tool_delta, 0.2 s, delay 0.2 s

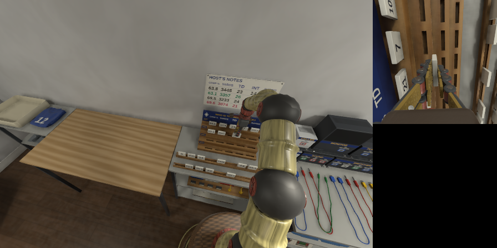R 369 820 647, 1 100 1, -22 1 -98, 9. Base. Camera 991, 0 74 67, 100 0 0

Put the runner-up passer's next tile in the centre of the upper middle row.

R473478511501499500491 B500500500
